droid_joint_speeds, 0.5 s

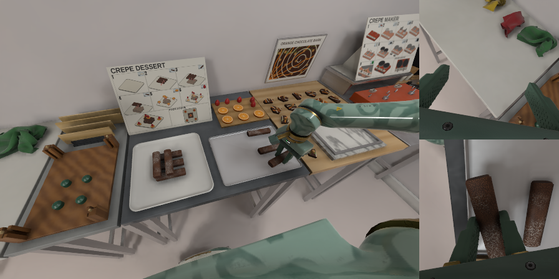R joints 97 75 -118 118 -124 80 -83, 363 -372 63, -1 0 -100, 97 25 -1, 28. L joints 118 129 -74 127 101 -100 -119, 240 641 372, 58 50 -65, 65 -76 -1, 102. Torso joints 378. Base. Head -15 50. Camera 127 -20 550, 62 -17 -77, -26 -97 0

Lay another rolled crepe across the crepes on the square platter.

[0.02, -0.12, -0.01, 0.02, 0.00, 0.00, -0.01, 0.76, 0.00, 0.00, 0.00, -0.01, 0.00, 0.00, 0.00, 0.07, 0.000, 0.000, 0.000, 0.000, 0.00, 0.00]
